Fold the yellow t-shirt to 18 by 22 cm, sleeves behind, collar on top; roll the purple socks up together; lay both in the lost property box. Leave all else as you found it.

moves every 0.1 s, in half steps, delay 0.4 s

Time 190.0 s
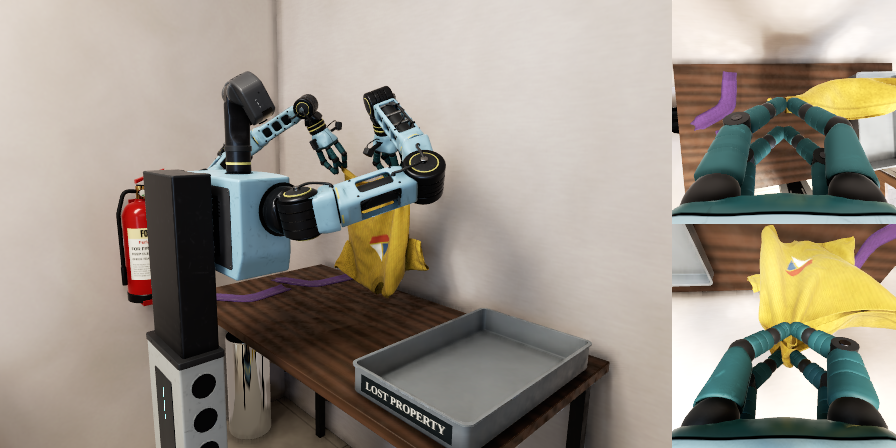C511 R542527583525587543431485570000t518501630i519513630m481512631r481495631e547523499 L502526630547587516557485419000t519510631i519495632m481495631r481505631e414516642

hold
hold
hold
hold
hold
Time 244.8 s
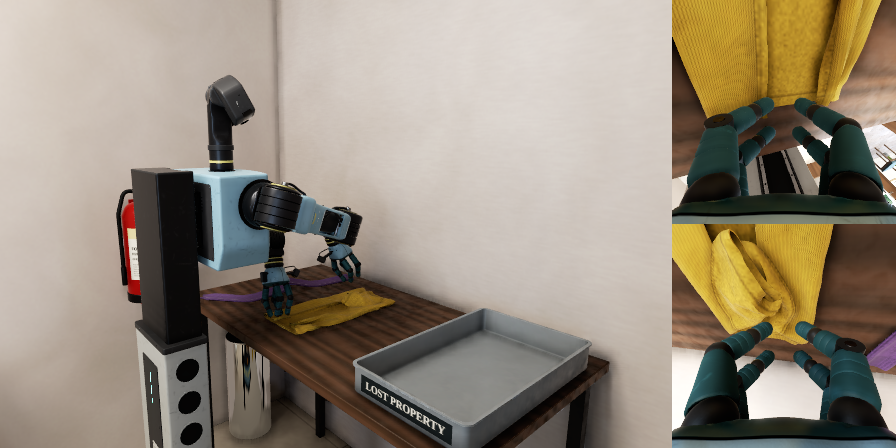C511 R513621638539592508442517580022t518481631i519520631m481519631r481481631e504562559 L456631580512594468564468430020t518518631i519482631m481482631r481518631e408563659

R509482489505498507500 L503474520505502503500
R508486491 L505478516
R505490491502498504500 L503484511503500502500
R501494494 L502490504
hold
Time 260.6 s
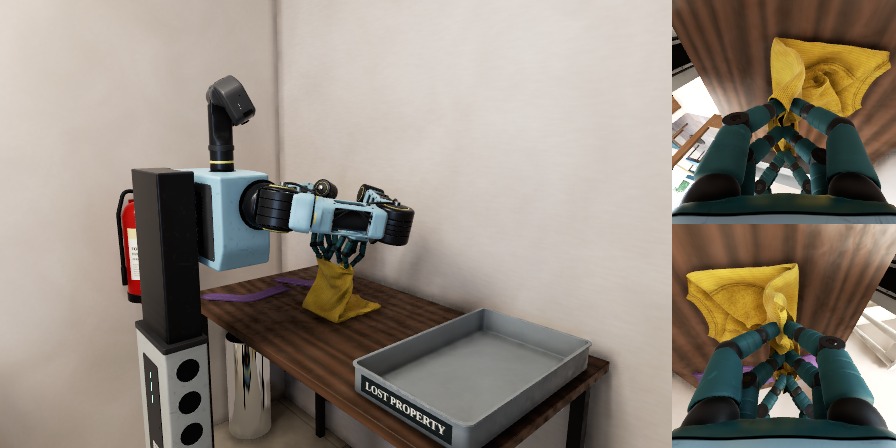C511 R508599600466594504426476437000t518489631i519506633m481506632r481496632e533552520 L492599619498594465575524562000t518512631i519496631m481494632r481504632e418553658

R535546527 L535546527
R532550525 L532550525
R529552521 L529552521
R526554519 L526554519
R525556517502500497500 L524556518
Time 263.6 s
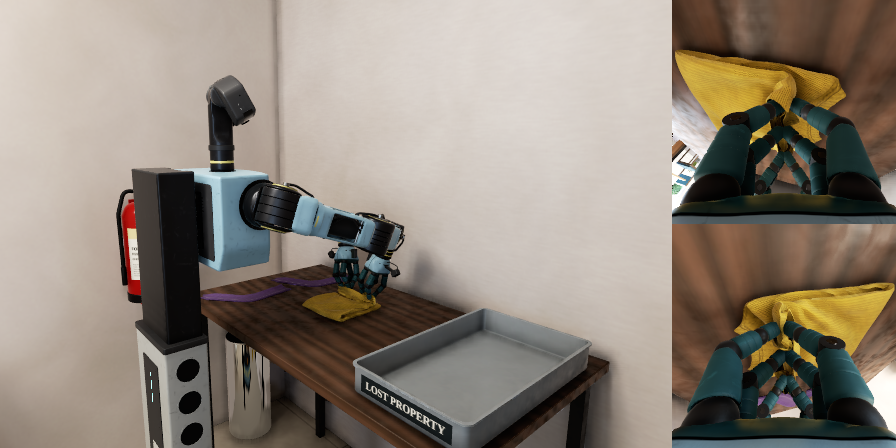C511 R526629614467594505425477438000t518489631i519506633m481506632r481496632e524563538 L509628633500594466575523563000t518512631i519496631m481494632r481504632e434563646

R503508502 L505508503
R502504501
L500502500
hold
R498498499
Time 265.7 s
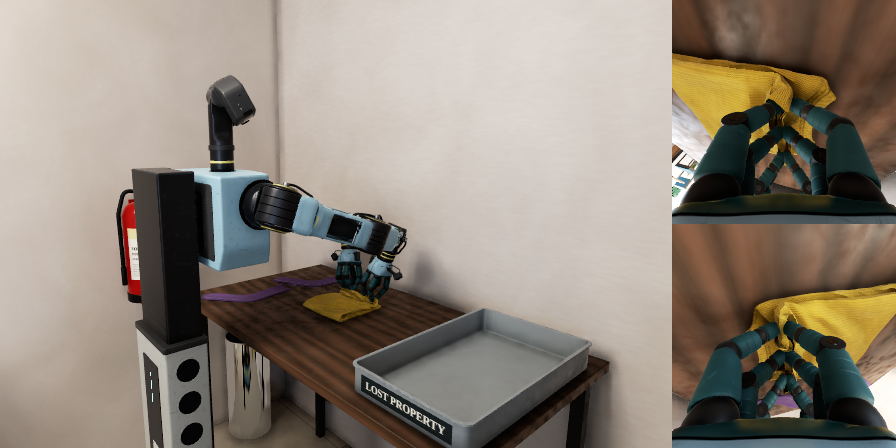C511 R529631616467594507425478438001t518489630i519506632m481507631r481496632e521564541 L512631635500594467575522562001t518512630i519495631m481494631r481505631e438563642

R502498504502500497500i500501500 L501498503
Ri500499500m500501500 Lt500499500i500501500
L500498500
hold
hold
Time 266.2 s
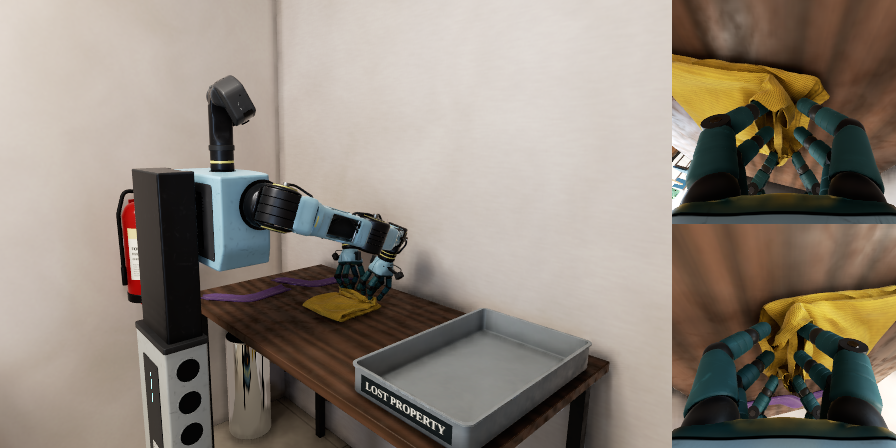C511 R530631617468595507425480437026t518479631i519521631m481519631r481481631e521563542 L513631636502595468575520563025t518521631i519479631m481480631r481520631e438563642

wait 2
R503498502503500499500 L503500502502500497500
R510500506505500496500 L509502508504500493500
R519502515509500489500 L519504515509500489500
R526500519513500485500e501490507 L525502521513500485500
R527492522515500481500 L527492522516500479500
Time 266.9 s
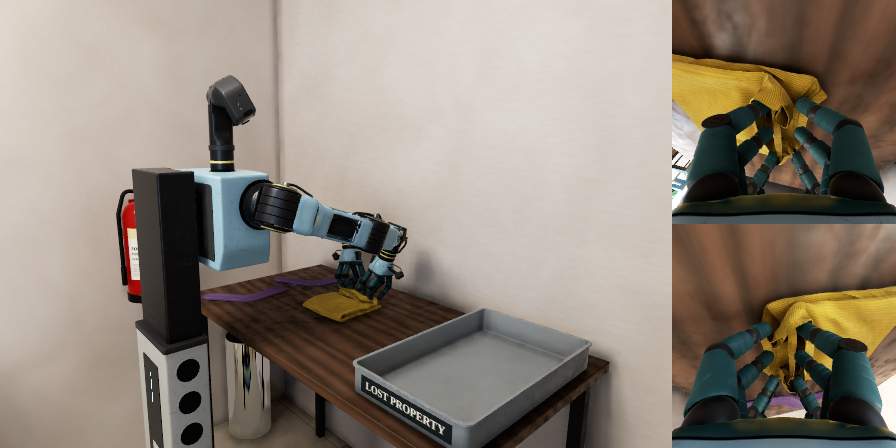C511 R530631617470595508425481437024t518480631i519521631m481520631r481480631e521563542 L514631637502595468575520563023t518520631i519480631m481480631r481520631e438563642

R524482518516502479500 L521482519517500478500
R513468510514502483500 L510468510515500481500
R502460501512500486500 L501460503512500486500
R491456492508500491500 L491456492508500491500
R485456487506500494500 L485456487
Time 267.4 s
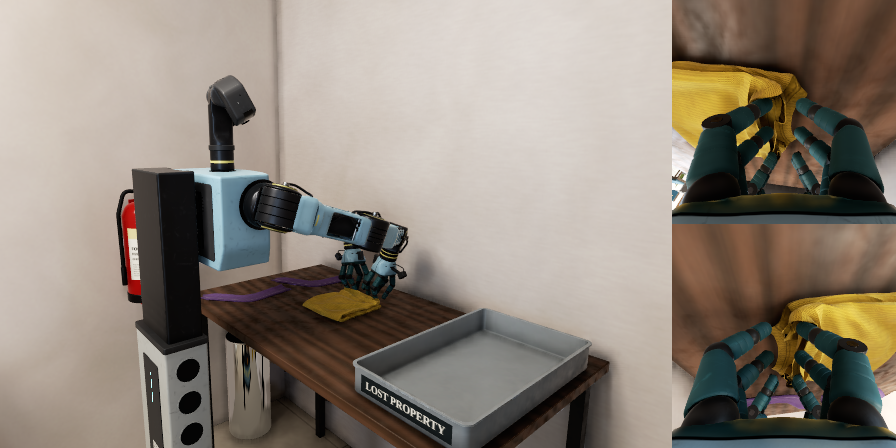C511 R535632621477596514424491436024t518480631i519521631m481520631r481480631e521562543 L518632641510596475576509564023t518520631i519480631m481480631r481520631e438562642

R480458482505500496500 L478460483503500495500
R475464479 L474464481
R470470476 L470470476502500497500
R466476474501500498500 L467476472
R464480470 L466482471
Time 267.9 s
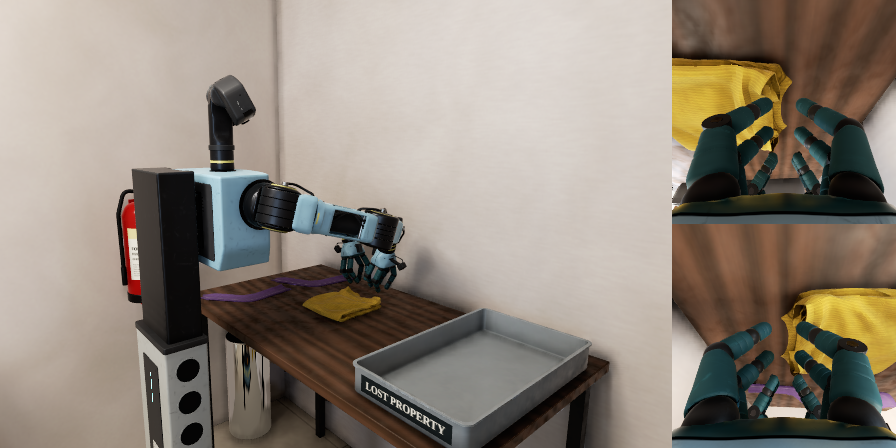C511 R536624622487597522423504436024t518480631i519521631m481520631r481480631e526559535 L519624641520596483577495564023t518520631i519480631m481480631r481520631e432559649

R464484470 L464486470
R462488469 L462488469
R462490469 L461490471
R462492469e508494474 L461492471
R462494469e507494476 L462492469
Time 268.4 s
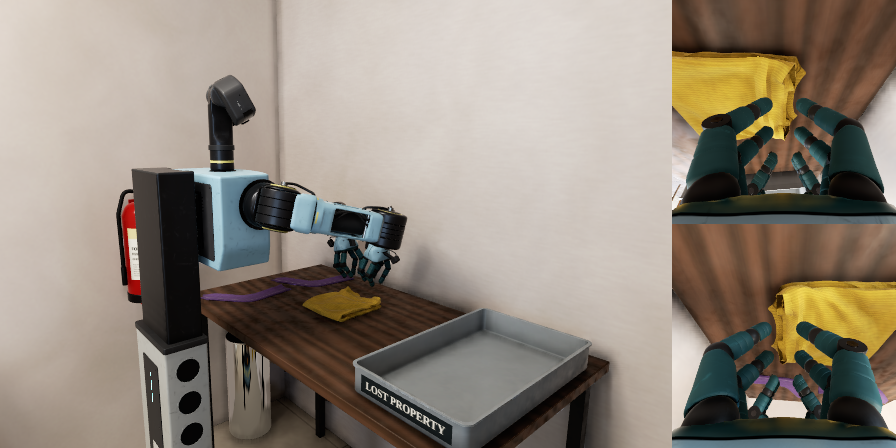C511 R530617617489596524423507436024t518480631i519521631m481520631r481480631e530557527 L513618636523596485576492564023t518520631i519480631m481480631r481520631e425557654

R462494469e506496478 L462494469
R462496469e505498480 L462496469
R462496469 L462496469
R464496470 L462498469
R468498475 L468498475
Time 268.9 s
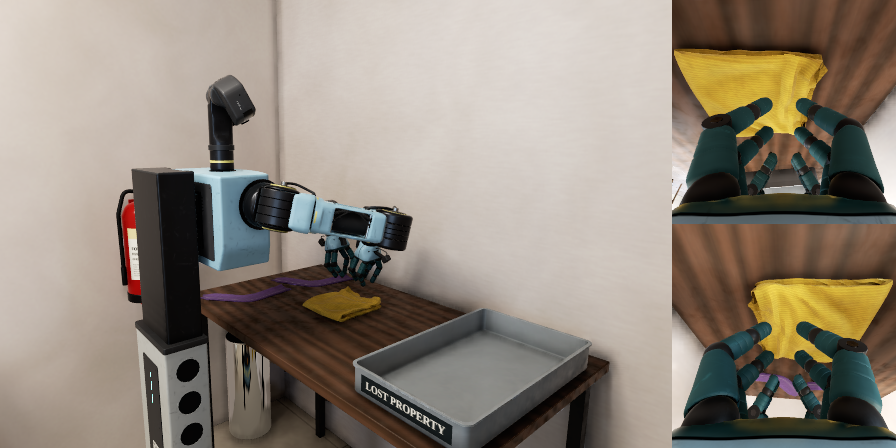C511 R522615610489596525423508436024t518480631i519521631m481520631r481480631e533556520 L505616630523596485576492564023t518520631i519480631m481480631r481520631e419557657

R477500480 L478500483
L487500490
L494500494
hold
R498498499
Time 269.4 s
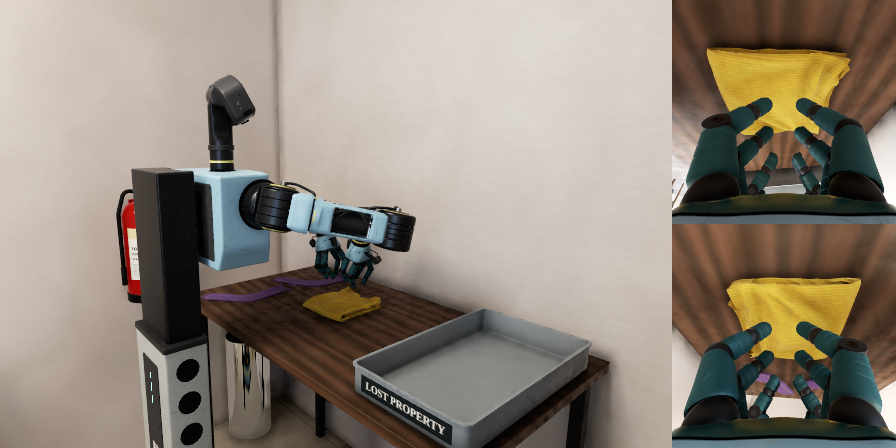C511 R515615604489596524423507436024t518480631i519521631m481520631r481480631e534556515 L498615624523596485576492564023t518520631i519480631m481480631r481520631e414557659

hold
R495498497t500499500i500501500m500502500r500498500 L497498498t500502500i500498500m500498500r500501500
R487500490 L487500490e496494502
R474504481 L475504483501500498500
R458514469503498499500 L458512472504502498500r500501500
R445522460504498498500 L446520462
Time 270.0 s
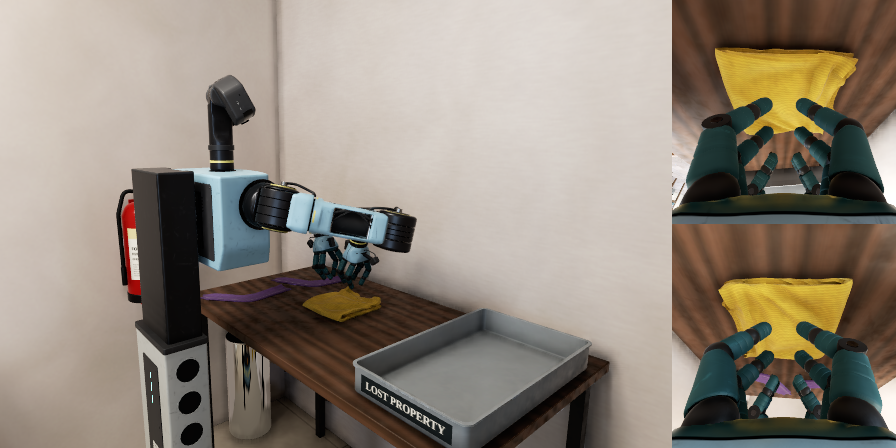C511 R513615603489596524423507436024t518480631i519521631m481520631r481480631e534556514 L496615622522596484576493564023t518520631i519480631m481480631r481520631e413557659

R440532457504500498500 L441530458504500498500
R441540458502500497500 L443540459
R450552462 L450550462501500498500
R459558467 L457558466
R468554475 L470552476
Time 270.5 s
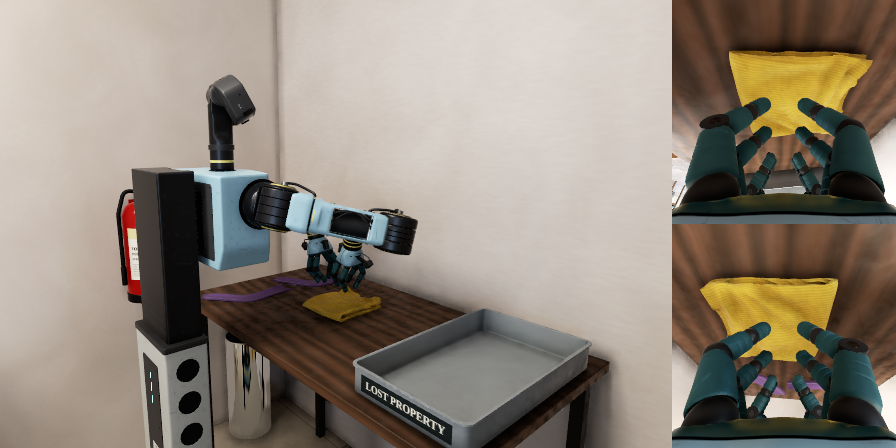C511 R507617598489596525424508436026t518479631i519521631m481522631r481478631e534557511 L491617618523596486577491564027t518522631i519478631m481478631r481521631e409557660

R480540482 L479540484
R490522490 L489524491
R496510495
hold
hold
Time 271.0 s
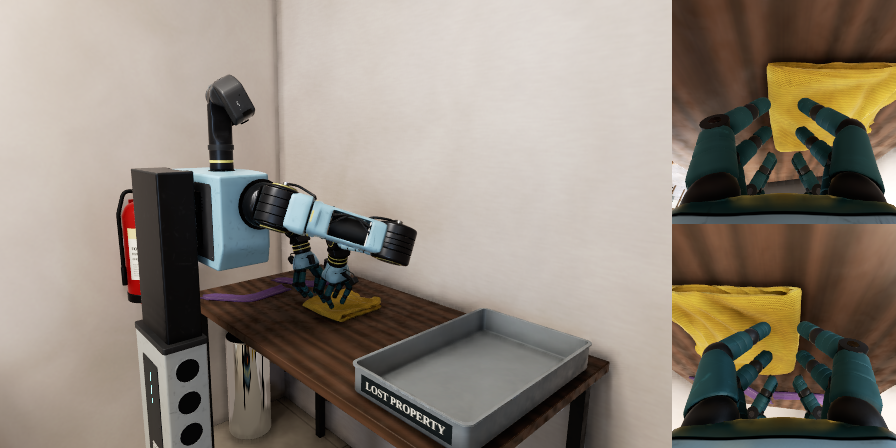C511 R497628591491596526424510436026t518479631i519522631m481522631r481478631e533562507 L481628610524596487576489564027t518522631i519478631m481478631r481522631e404562660

hold
hold
hold
hold
R500500500
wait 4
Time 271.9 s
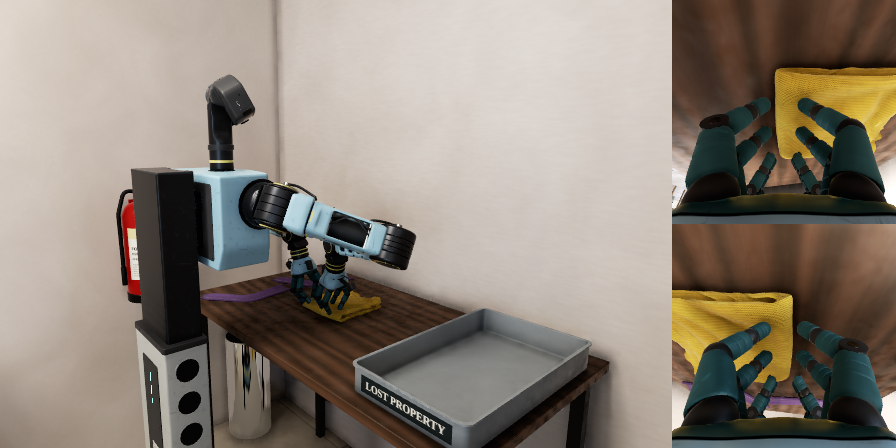C511 R496631589491596526424510436026t518479631i519522631m481522631r481478631e532564506 L479631609524596486577490564027t518522631i519478631m481478631r481522631e404563660

R498502499 L498504499
R498508499 L498508499
R498512499501500498500 L498512499
R498512499 L498512499
R498512499 L498512499
R498512499 L498512499
R498512499 L498514499
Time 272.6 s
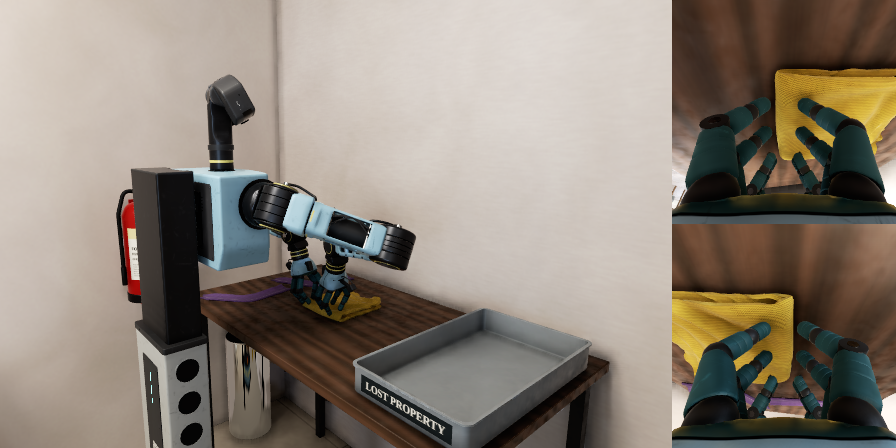C511 R496632590491596526424510436026t518479631i519522631m481522631r481478631e532564507 L479632610524596486576490564027t518522631i519478631m481478631r481522631e404564659

R498512499 L498514499
R499512497 L498512499
R499512497 L498512499
R499512497 L498512499
R498512499 L498512499
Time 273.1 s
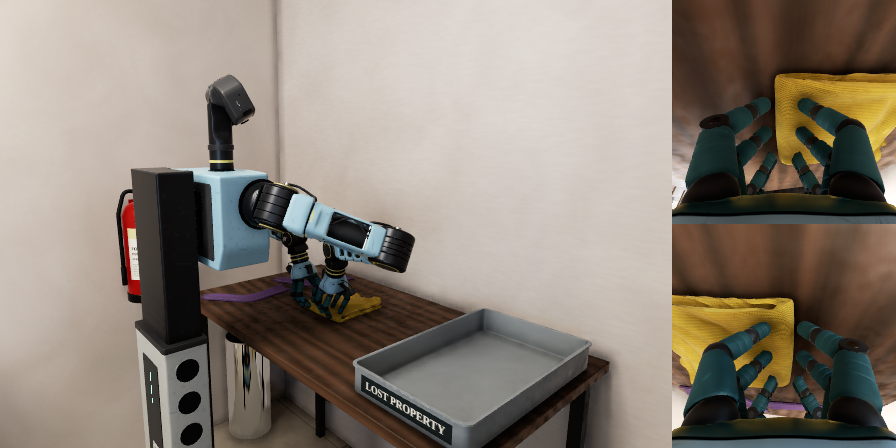C511 R496635590491596526424511436026t518479631i519522631m481522631r481478631e532565507 L479635610524596486577490564027t518522631i519478631m481478631r481522631e404565659

R498510499
R498498499 L498498499
hold
hold
Rt501500500 Lt501500501
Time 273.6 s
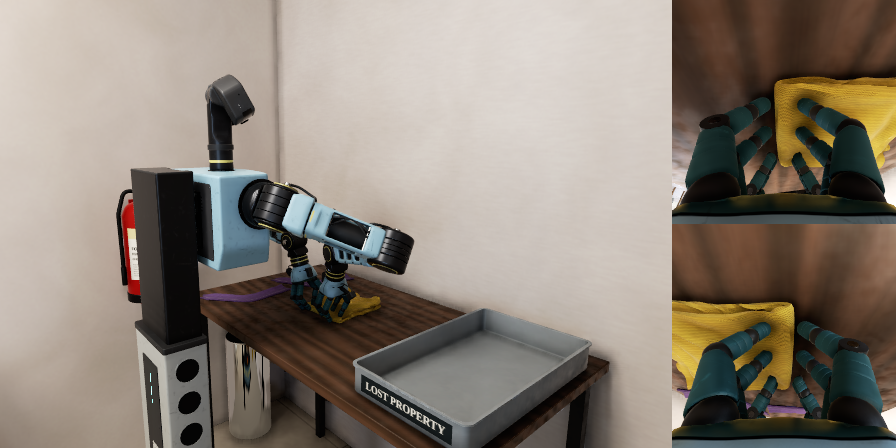C511 R496637589492596527424511436026t518479631i519522631m481522631r481478631e531566507 L479637610525596487577489563027t518521631i519478631m481478631r481522631e404566659

hold
Rt501499501
Rt500504500i500495500m500495500r500505500 Lt500495500i500504500m500505500r500495500
L500502500t500494500
Rt500505500r500505500 Li500504500
Rt500505500i500495500m500495500r500505500 L501504498t500494499i500504500m500505500r500495500
R498500499t500505500i500495500m500495500r500505500 Lt500494499i500504500m500505500r500495500
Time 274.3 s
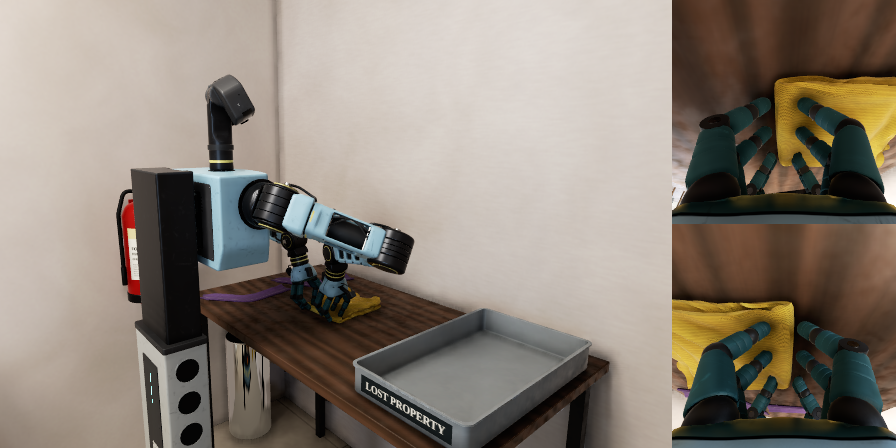C511 R496637589492596526424511436027t519478631i519521631m481522631r481478631e531566507 L479636610525596487577489563027t519521631i519479631m481478631r481522631e404566659

Rt500506500m500495500r500505500 Li500504500m500505500r500495500
R498502499t500506500i500495500m500495500r500505500 L497502498t500499500i500505500m500505500r500495500
R498504499t500506500i500495500m500495500r500505500 Lt500501500i500505500m500505500r500495500
Rt500501499i500494500m500495500r500505500 L497504498i500505500m500505500r500495500
Rt500501499i500493499m500495500r500505500 Li500506500m500505500r500495500
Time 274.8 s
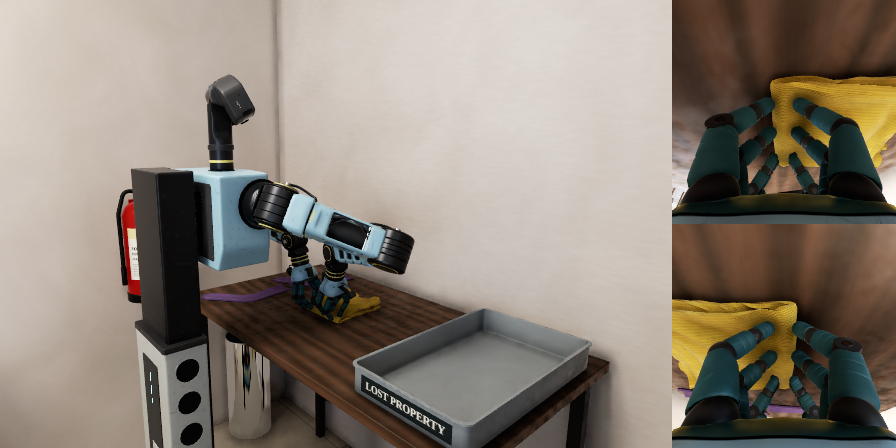C511 R496636590492596526424511436016t519483631i519515631m481515631r481485631e531566507 L480637610525596487577489563016t519516631i519483631m481485631r481515631e404566659

Ri500492499m500495500r500505500 Li500506499m500505500r500495500
Ri500492499m500495500r500505500 Li500507499m500505500r500495500
Ri500492499m500495500r500506500 Li500508499m500505500r500494500
Ri500497498m500494499r500506499 Lm500506500r500494500
Rt500503499i500493497m500496498r500504498 Lt500499500i500508499m500507499r500493499
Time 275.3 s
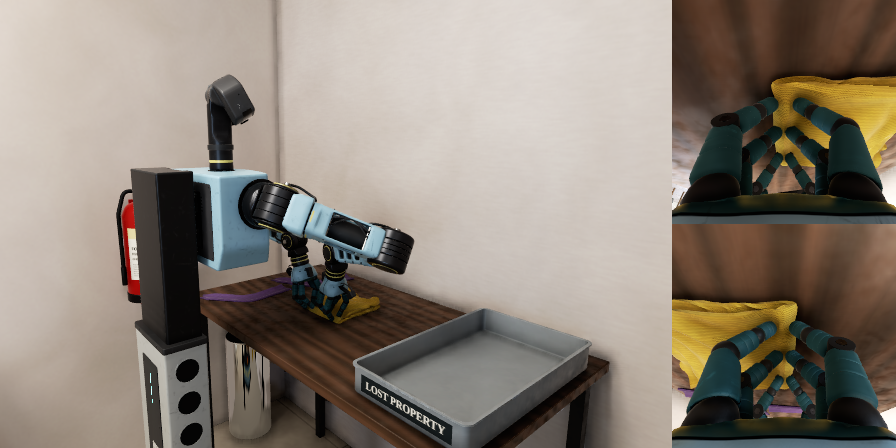C511 R496636589492596527424511436012t518484632i519513632m481509631r481492631e531566507 L480637610525596487577489563014t519517631i519487632m481491631r481509631e404566659

R499504502t500510496i500484492m500486493r500513493 Lt500494498i500511495m500510495r500490495
Rt500515493i500475487m500478487r500522487 Lt500487496i500519490m500519489r500480489
Rt500517492i500472484m500474484r500526484 Lt500482492i500526484m500527482r500473482
Rt500513494i500477486 L500504500i500522486m500526483r500473483
Lt500486494i500521487m500526484
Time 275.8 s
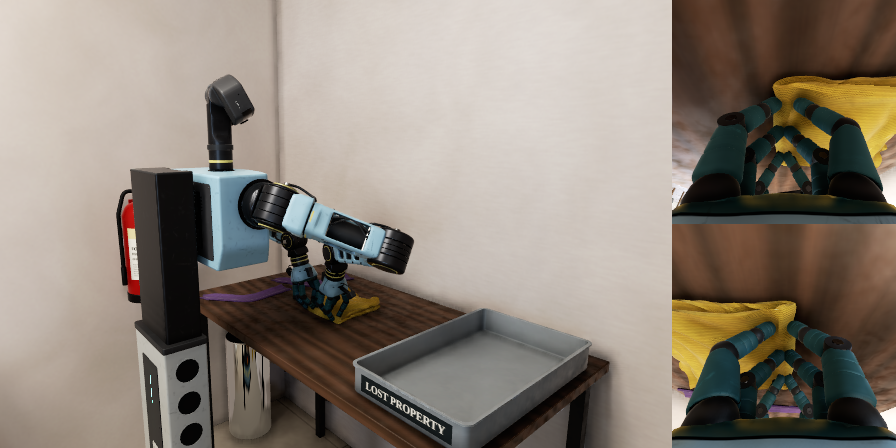C511 R496637589492596526424511436010t518484632i519511633m481507632r481494633e531566507 L479637610525596487576489563010t519517631i519491633m481494633r481506633e404566659

R500504500i500477487 L500504500r500474484
hold
R502504501 L500504500
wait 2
L502504501
R502504501
hold
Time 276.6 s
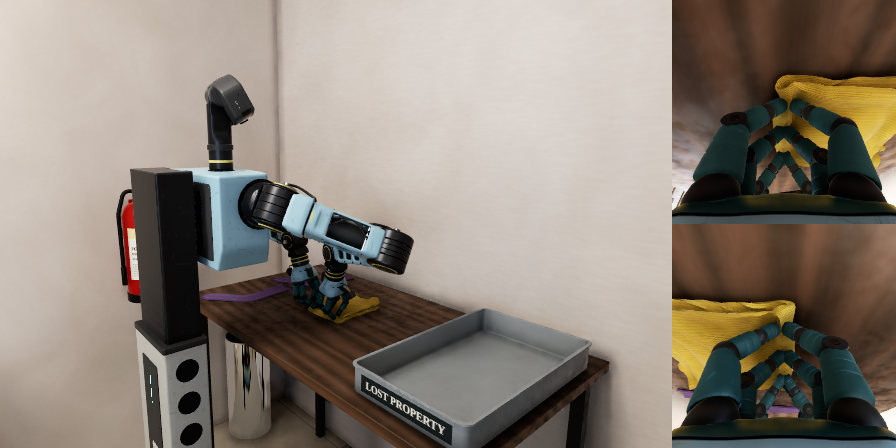C511 R496637590492596526424511436000t518489629i519505630m481505631r481495632e531566507 L480637610525596487577489563000t518512629i519496630m481495632r481505632e405566658

R503504502
hold
hold
R500504500502500501500
hold
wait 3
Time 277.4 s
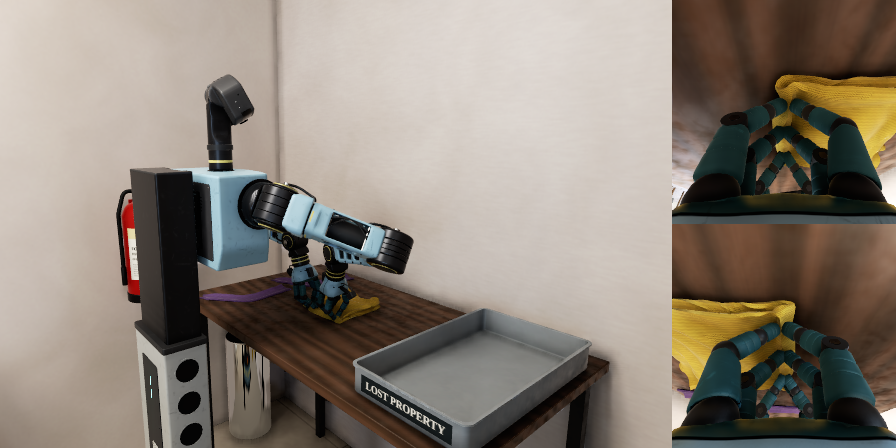C511 R496637590492596526424511436000t518489629i519505630m481505631r481495632e531566507 L480637610524596487576489564000t518512629i519496630m481495632r481505632e405566658

hold
R502498501 L499498502
R502490501499500502500 L499492502499500502500
R502480501 L500482500
R500470500498500503500 L500472500498500503500
R499466497 L498466499
R499464497498500503500 L498464499498500503500
R498464499496500502500 L497464498
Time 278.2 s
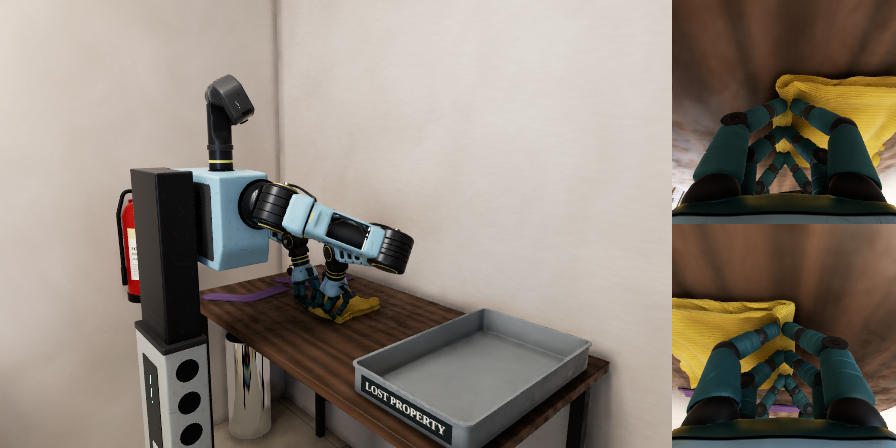C511 R497636590491596527424511436000t518489629i519505630m481505631r481495632e531566507 L480636610524596487577490564000t518512630i519496630m481495632r481505632e405566659

R500464500 L498464499498500503500
R500464500496500502500 L498464499496500502500
R501466498 L498464499
R498470499498500503500 L498470499
R498478499 L500478500499500502500
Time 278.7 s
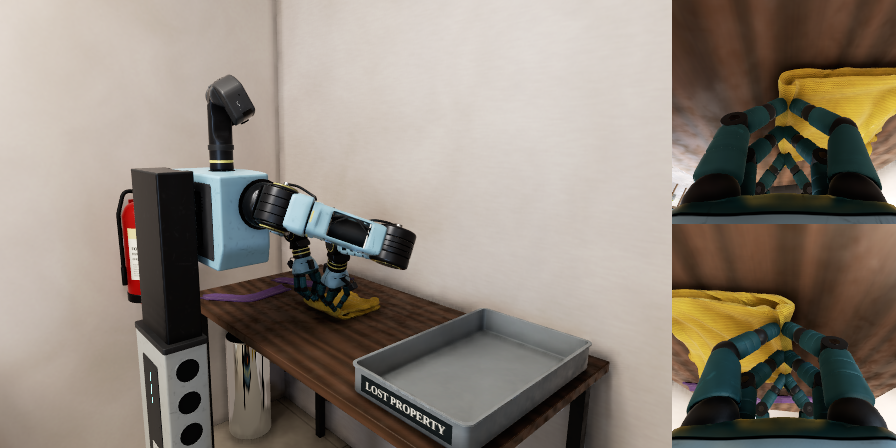C511 R497629590489596525424508436000t518489629i519505630m481505631r481495632e532563507 L480630610522596485577492564000t518512630i519497630m481495632r481505632e405563659

hold
L498496499
hold
hold
hold
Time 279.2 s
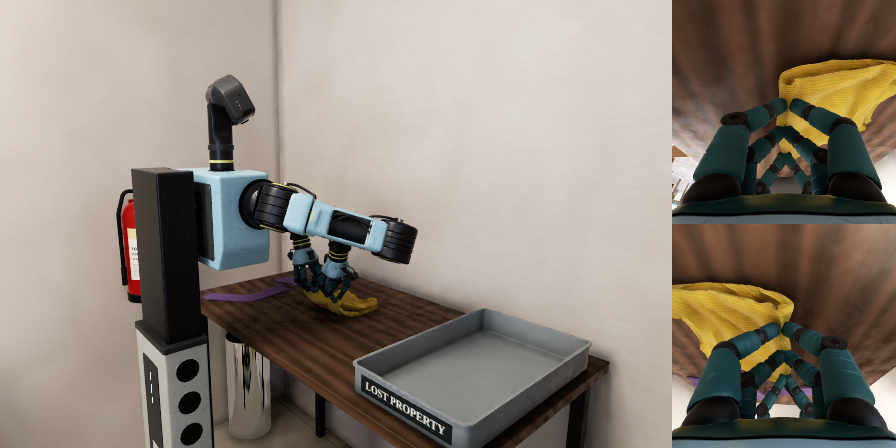C511 R497623590487596523423505436000t518489629i519505631m481505631r481495632e533561507 L480623610521596484577494564000t518512630i519497630m481495632r481505632e405561660

hold
R498490496 L497490498
R496480495499502502500 L495478497499500502500
R494464494498502503500 L494464494498500503500
R491454495495500504500 L492454493495500504500
R491448492495500504500 L491448492495500504500
R488446493495500504500 L491446492495500504500
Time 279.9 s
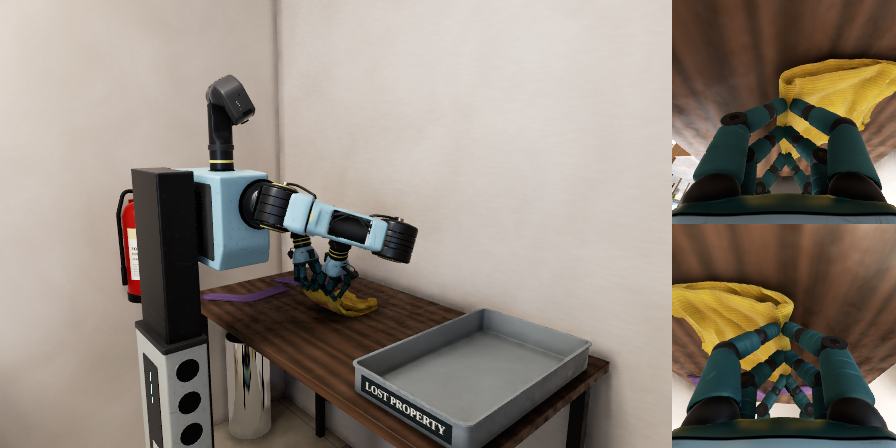C511 R497621590487596523423505436000t518489629i519505631m481505631r481495632e533560507 L480622610520597484577495564000t518512630i519497630m481495632r481505632e405560660

R489446491495500504500 L489444491497500505500
R487446490495500504500 L490444490497500505500
R487446490497500505500 L488446489497500505500
R487448490497500505500 L488446489495500504500e502474505
R487448490495500504500 L486446488495500504500
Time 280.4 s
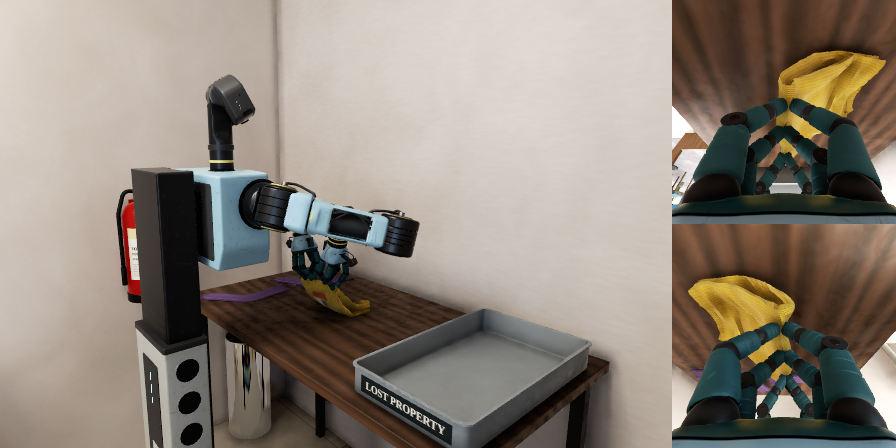C511 R495611589484597521423501436000t518489629i519505631m481505631r481495632e534557507 L478611609518597481577499564000t518512630i519497630m481495632r481505632e405557661

R485446489495500504500 L485446489494500506500
R484446488494500506500 L485446489496500507500
R484448488e503476502 L485448489496500507500
R485448487494498506500e503474506 L485448487497500505500
R485448487 L483448486495500504500
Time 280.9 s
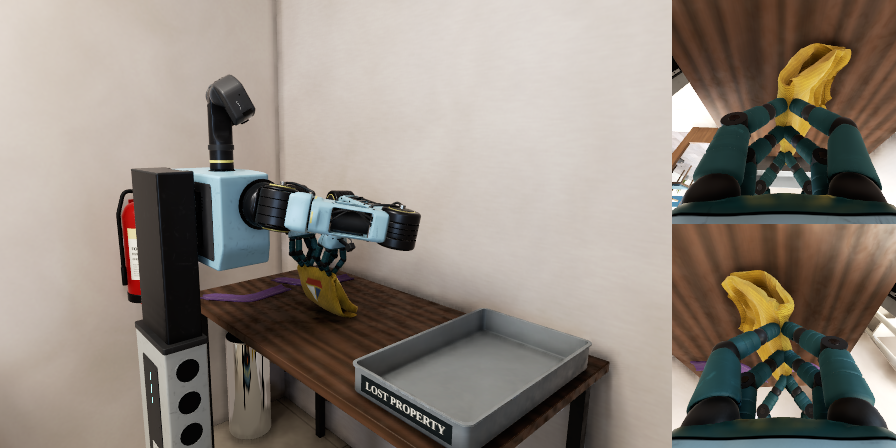C511 R493599587481597518423497437000t518489629i519505631m481505631r481495632e535553507 L476599606514596478576503564000t518512630i519497630m481495632r481505632e405552662

R483448486494500506500 L484448484495502504500
R481448485496500507500 L483448486494502506500
R481450485496500507500 L481450485494500506500
R481452485497500505500 L481452485496500507500
R482460487495500504500 L485460487
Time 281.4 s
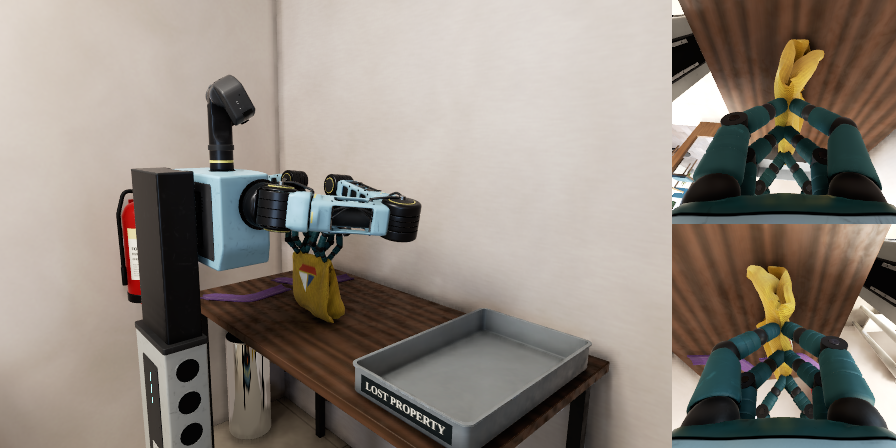C511 R490588584478596515423492436000t518489629i519505631m481505631r481495632e536547508 L473588604511596475576508564000t518512630i519497630m481495632r481505632e406547663

R487470490 L488470489498500503500
hold
hold
R498498499 L498498499
hold
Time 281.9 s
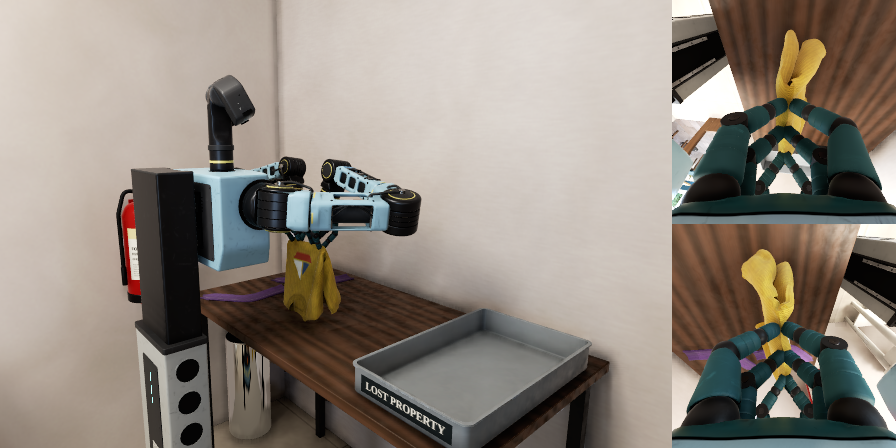C511 R486578581474596512423487437000t518489629i519505631m481505631r481495632e536544509 L469578601507596472576513564000t518512630i519497630m481495632r481505632e407543663

hold
hold
hold
hold
hold
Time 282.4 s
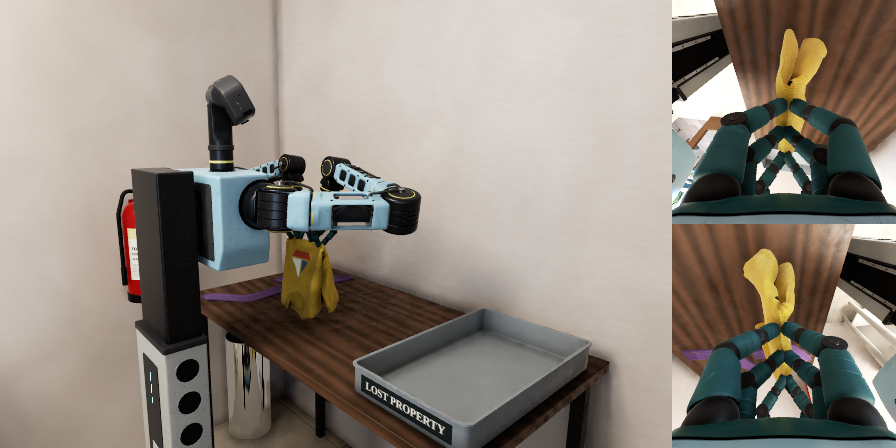C511 R486576581473596511424486437000t518489629i519505631m481505631r481495632e536543510 L469576600506596472576514564000t518512630i519497630m481495632r481505632e408543663

hold
hold
hold
hold
hold
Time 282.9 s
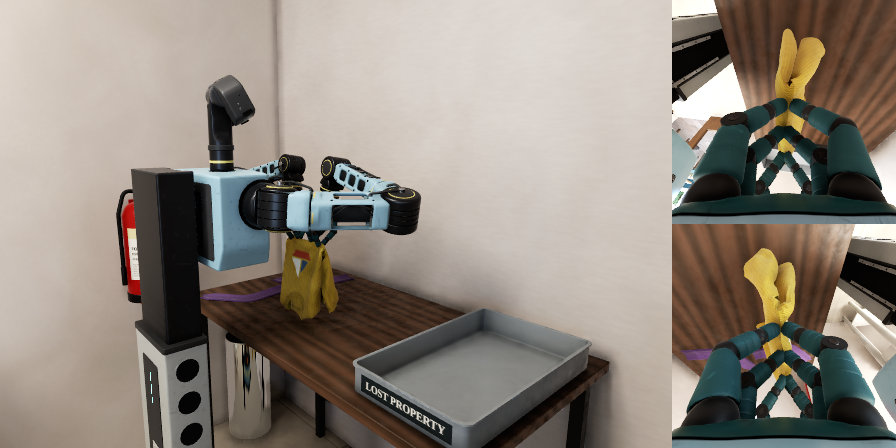C511 R486576581473596511424486437000t518489629i519505631m481505631r481495632e536543510 L469576600506596472576514564000t518512630i519497630m481495632r481505632e408543663

hold
hold
hold
hold
hold
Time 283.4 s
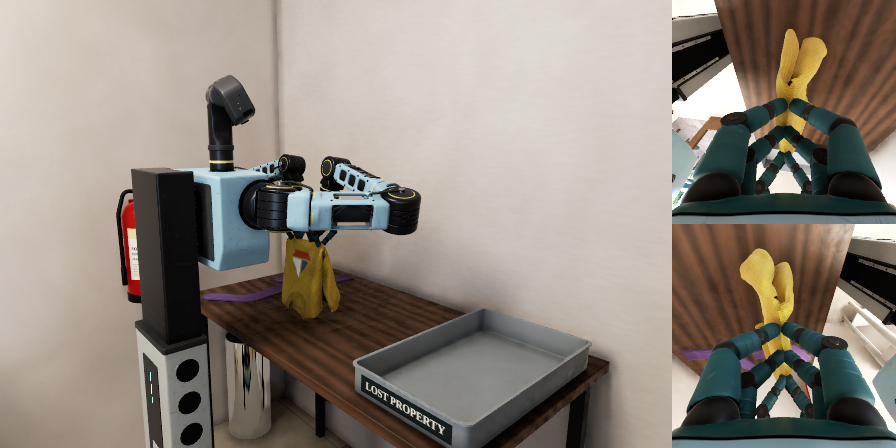C511 R486576581473596511424486437000t518489629i519505631m481505631r481495632e536543510 L469576600506596472576514564000t518512630i519497630m481495632r481505632e408543663

hold
hold
hold
hold
hold
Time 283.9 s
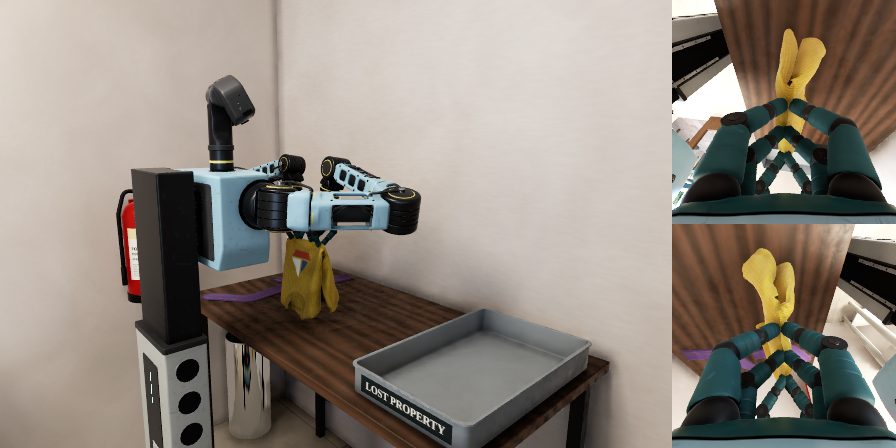C511 R486576581473596511424486437000t518489629i519505631m481505631r481495632e536543510 L469576600506596472576514564000t518512630i519497630m481495632r481505632e408543663

R507502504 L506502506499500502500
R518508513499500502500 L517508514
R532516525498498503500 L532516525498502503500
R540522534497498505500 L543524534496502502500
R546530537497500505500 L547530538495500504500
R546534537498500503500e497514517 L546536537
R545540535498500503500e497512517 L542540535498500503500
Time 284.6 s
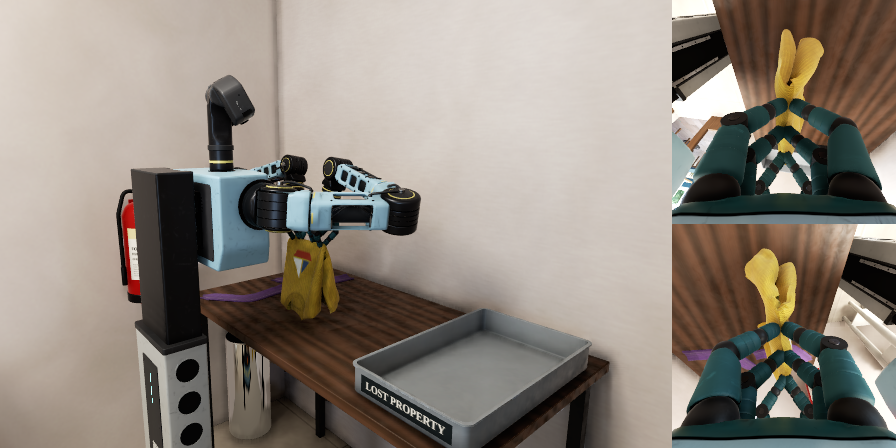C511 R487577582473596511424485437000t518489629i519505631m481505631r481495632e536543510 L470577602506596471576515564000t518512630i519497630m481495632r481505632e408543663

R541544533i500477486 L541544533499500502500
R540548532499500502500 L540546532499500502500
R540548532499500502500 L540548532499500502500
R538550531 L538550531499500502500
R538550531499502502500 L538550531
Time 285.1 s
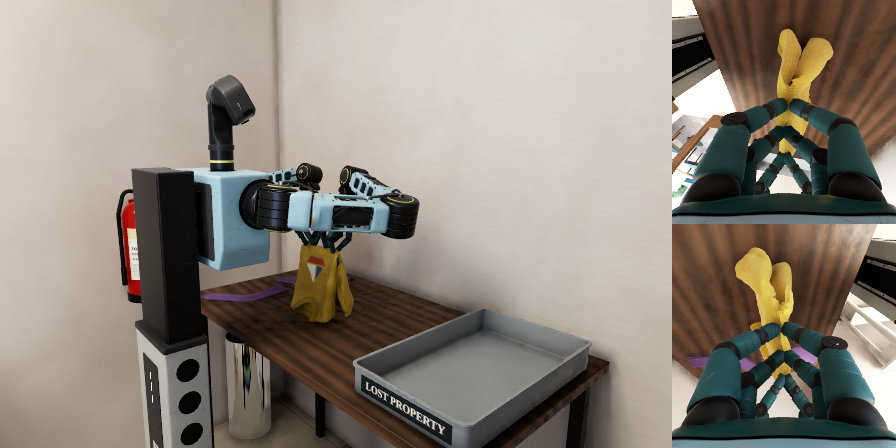C511 R497585591469595508425481437000t518489629i519505631m481505631r481495632e535546513 L480585610502595468576520563000t518512630i519497630m481495632r481505632e411546661

R536550530 L536552530500500500500
R537552528 L534552529500498500500
R535552527498500499500 L534552529
R534554529 L535554527499500502500
R534554529499500502500 L535554527
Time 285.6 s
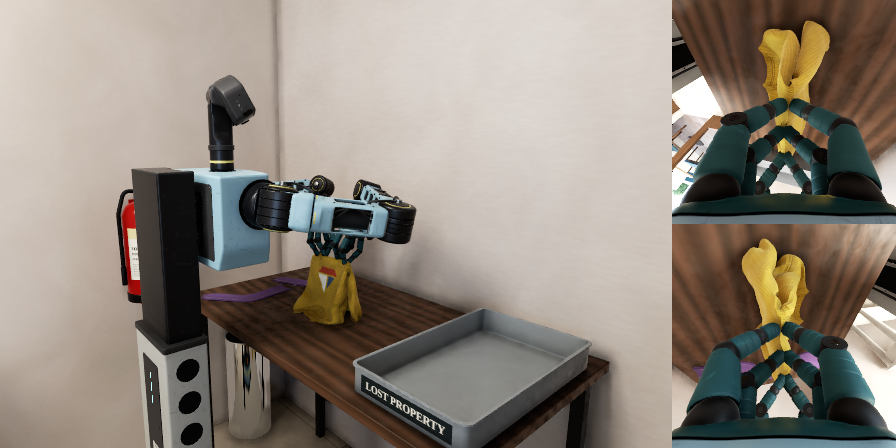C511 R506596598467594506426478437000t518489629i519505631m481505631r481495632e534551518 L489596618500594467575522562000t518512630i519497630m481495632r481505632e416551659

R534554529 L535554527498500499500
R535554527 L535554527
R535554527e484514537 L534554529500498500500
R534552529e482510540 L534554529
R533554528 L534554526
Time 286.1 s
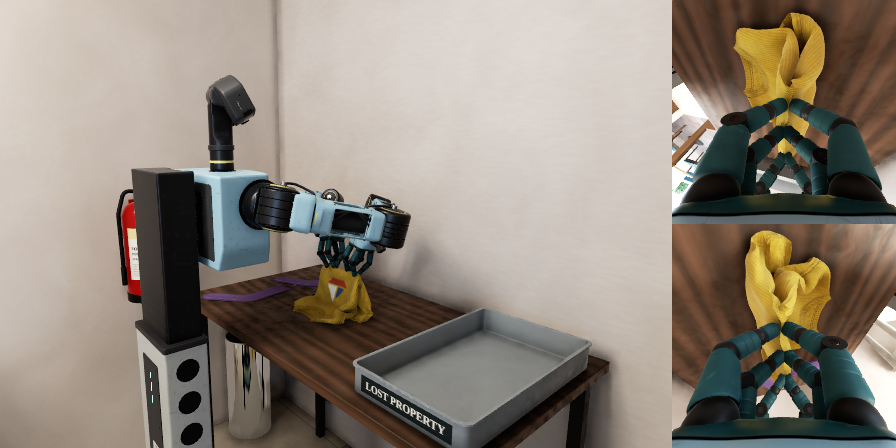C511 R514607605465594505426476437000t518489629i519505631m481505631r481495632e532555524 L497608624498594465575524562000t518512630i519497630m481495632r481505632e422555656

R533554528 L534554526
R533556528 L534554526
R532556525 L532556525502500497500
R528556523502500497500 L529556521503500495500
R521546519 L522546517
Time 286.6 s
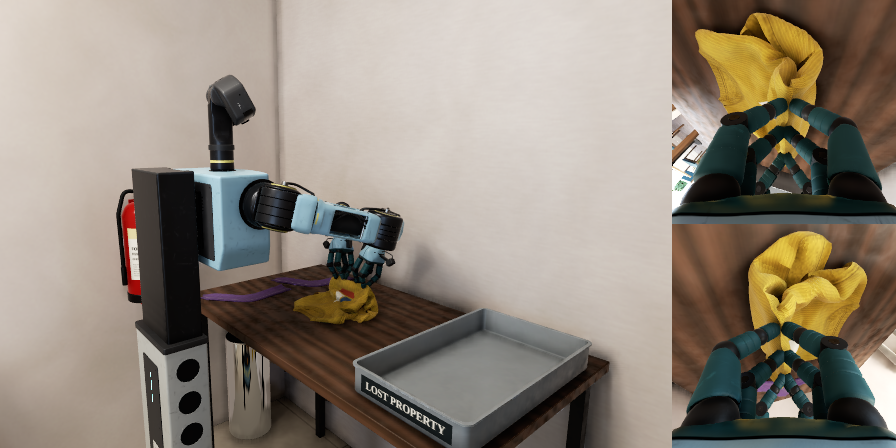C511 R522620611464593505426475437000t518489629i519505631m481505631r481495632e528559532 L505620631498593464574526562000t518512630i519497630m481495632r481505632e429559651

R514532512503502495500 L515534511
R506516506 L506518506
R502506501 L502508501
hold
L499498497503500499500
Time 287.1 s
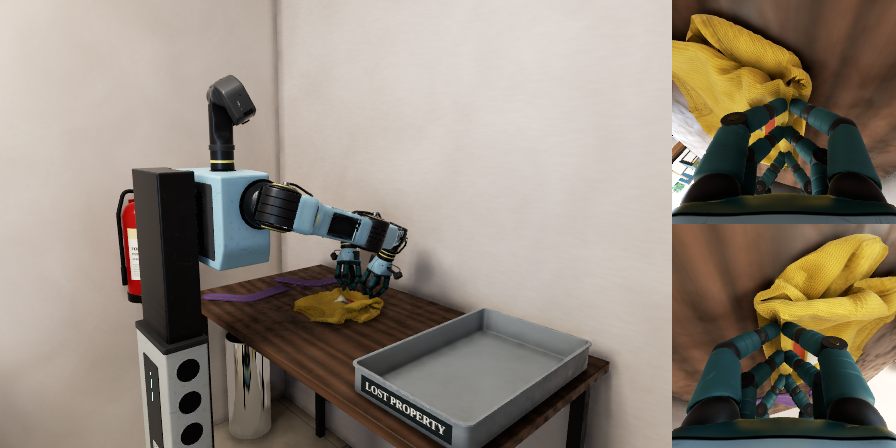C511 R528631617465593505426476437000t518489629i519505631m481505631r481495632e521562543 L512631636499594465575524562000t518512630i519497630m481495632r481505632e437563642

hold
L497498498
hold
hold
hold
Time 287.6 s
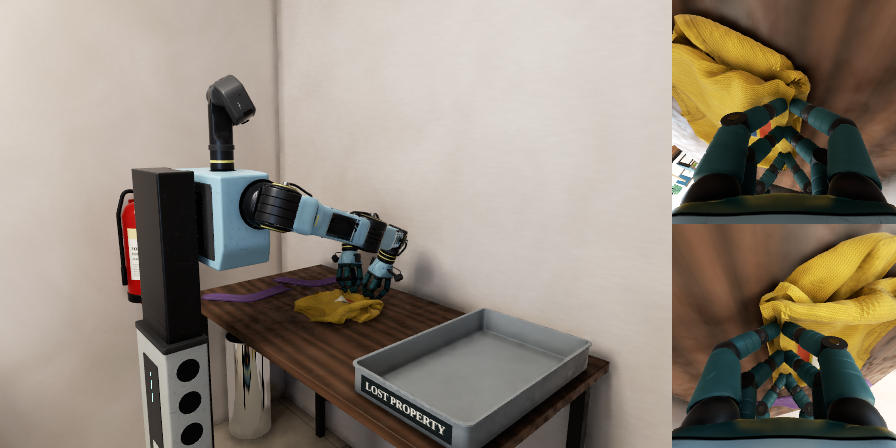C511 R529633617467594506425478437000t518489629i519505631m481505631r481495632e519563544 L513633637500594466575523562000t518512630i519497630m481495632r481505632e439563640

hold
hold
R496498495
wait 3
Rm500476486r500524485 L498498499m500525484r500475484
R499498497t500508497i500486491m500484490r500516490 L498496499t500492497i500512493m500517490r500483490
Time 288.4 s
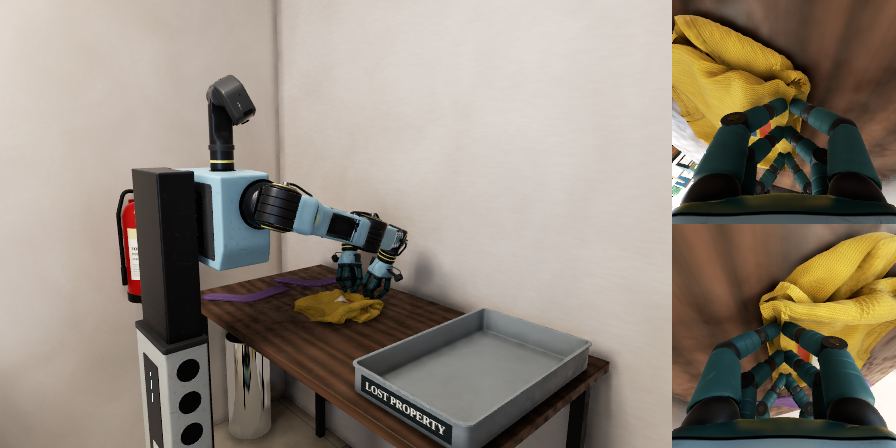C511 R529633617467594506425478437000t518489629i519505631m481505631r481495632e519563544 L512633637500594466575523562000t518512630i519497630m481495632r481505632e439563640

Rt500498500i500502498m500501497r500499497 L498496499501500498500t500501500i500496499m500499497r500501497
R501496498501500498500t500492501i500514500m500513499r500486499 Lt500507501i500485501m500487499r500513499
Rt500490502i500516501m500514500r500485500 L497496498t500508501i500483501m500485499r500514499
L497496498501500498500i500485501
R499498497i500507501 L498496499t500503501i500493501
R499496497499498497500t500499500 L497496501
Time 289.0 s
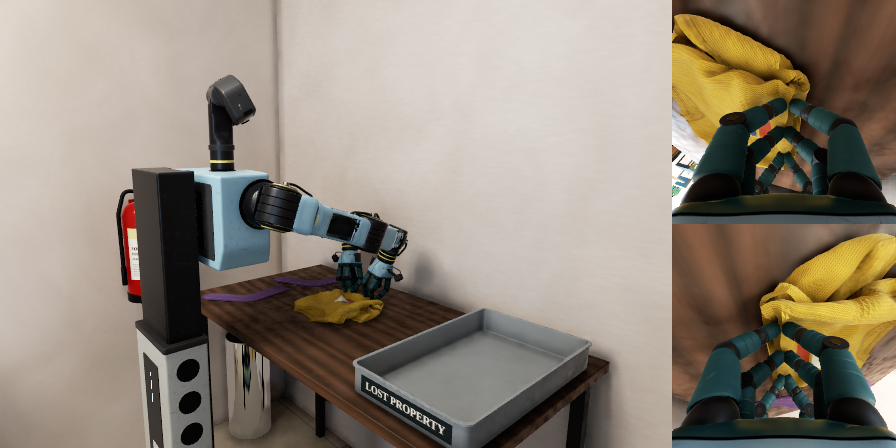C511 R529633617467594506425478437001t518489629i519506630m481507630r481494630e520563544 L513633637500594467575522562002t518512630i519495630m481494631r481506631e439563640

hold
hold
R498498499500500500500
hold
hold
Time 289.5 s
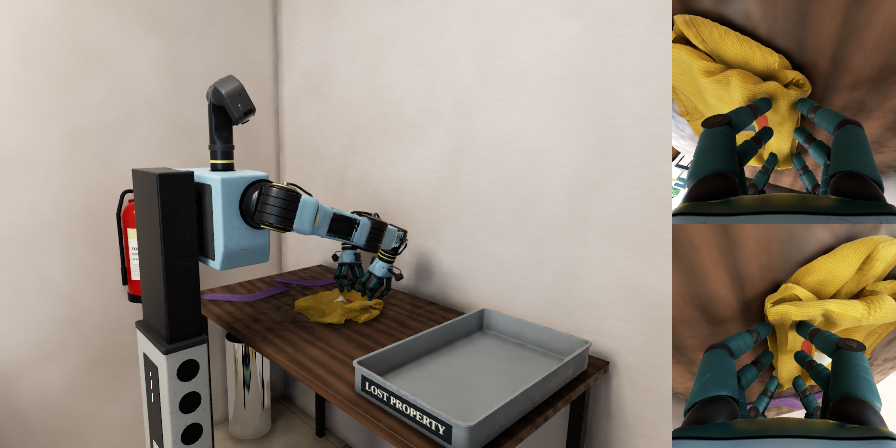C511 R530632617468594506425479437024t518480631i519520631m481520631r481480631e520563544 L513632637501594467575521562024t518520631i519480631m481480631r481519631e438563641

hold
R495484497504500498500t500498500i500502500m500502500r500498500 L497484498502500497500t500502500i500498500m500498501r500502501
R496468495505502496500 L497468498506500494500
R495452493506502490500 L492450498509500492500
R494444485505500482500 L485444498517500491500r500501500
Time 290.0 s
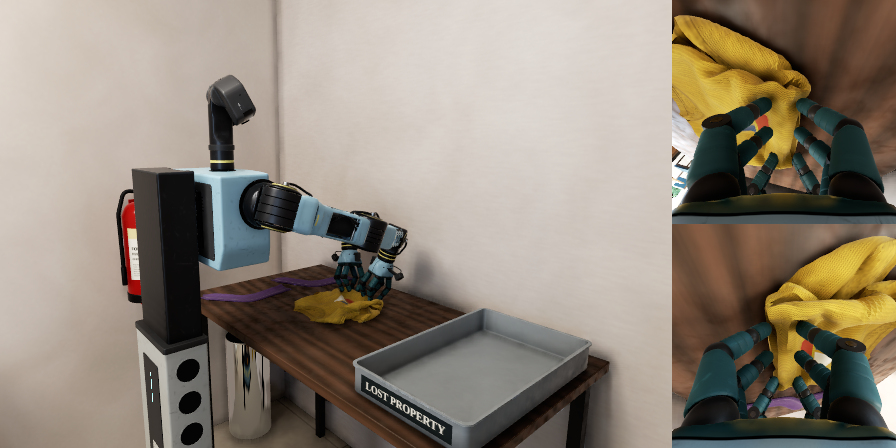C511 R530632617468594506425479437024t518480631i519520631m481520631r481480631e519563544 L513632637501594467575521562024t518520631i519480631m481480631r481520631e438563641

R489454466500498479500e536472449 L462454502519500495500
R485470445496498479500 L439470502521500500500
R482482430494498483500 L421484506519502504500
R482490426493498484500 L416492505519502504500
R482494423491498483500 L416494505518502505500
